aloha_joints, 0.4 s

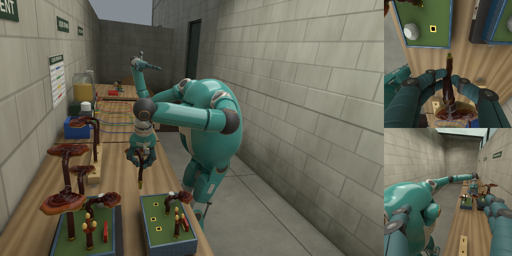R joints 53 40 37 108 -43 103 -103, 302 -248 489, -18 98 -7, 98 18 2, 126, tips 0 -75 146, 12 74 147, -12 74 147. L joints 63 82 -41 77 -74 98 7, 469 438 204, -5 -29 -96, 100 -10 -2, 7, tips 0 13 145, 12 -10 146, -12 -12 147. Torso joints 474. Base. Camera 634 1211 616, -40 -86 -31, -92 39 10
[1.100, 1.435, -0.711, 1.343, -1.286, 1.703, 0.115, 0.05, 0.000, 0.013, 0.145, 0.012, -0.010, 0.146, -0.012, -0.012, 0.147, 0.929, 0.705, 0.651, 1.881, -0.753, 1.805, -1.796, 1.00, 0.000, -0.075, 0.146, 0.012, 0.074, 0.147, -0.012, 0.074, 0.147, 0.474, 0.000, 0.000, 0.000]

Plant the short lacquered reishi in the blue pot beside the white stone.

[1.023, 1.509, -0.705, 1.305, -1.271, 1.764, -0.238, 0.00, 0.000, 0.002, 0.140, 0.012, -0.004, 0.143, -0.012, -0.002, 0.143, 0.929, 0.705, 0.651, 1.881, -0.752, 1.805, -1.796, 1.00, 0.000, -0.075, 0.146, 0.012, 0.074, 0.147, -0.012, 0.074, 0.147, 0.474, 0.000, 0.000, 0.000]
